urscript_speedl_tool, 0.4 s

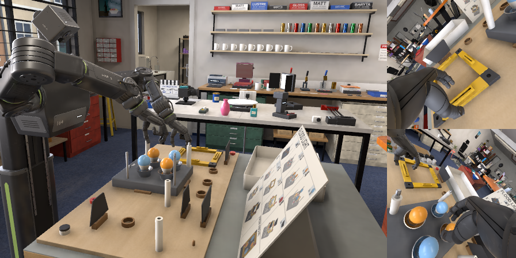R -129 306 979, 0 100 -2, 96 1 28, 29, tips 13 18 104, 20 60 105, 5 60 105, -8 34 54, -19 34 48. L -51 419 1270, 0 100 0, -97 0 26, 50, tips 12 -8 104, 20 -70 105, 5 -70 105, -8 -34 56, -18 -32 50. Base. Camera 476, 1 26 97, 100 -3 0

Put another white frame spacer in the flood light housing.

speedl(in_tool([-0.230, 0.015, -0.015, -0.01, 0.03, -0.01]), a=5) # right
rq_move(161) # right
set_thumb([0.000, 0.000, 0.000]) # right
set_index([0.000, 0.000, 0.000]) # right
set_middle([0.000, 0.000, 0.000]) # right
set_ring([0.000, -0.003, 0.001]) # right
set_little([0.002, -0.003, 0.004]) # right
speedl(in_tool([0.000, 0.000, 0.000, 0.00, 0.00, 0.00]), a=5) # left
rq_move(98) # left
set_thumb([0.000, 0.000, 0.000]) # left
set_index([0.000, 0.000, 0.000]) # left
set_middle([0.000, 0.000, 0.000]) # left
set_ring([0.000, 0.000, 0.000]) # left
set_little([0.000, 0.000, 0.000]) # left
set_base([0.000, 0.000, 0.000])
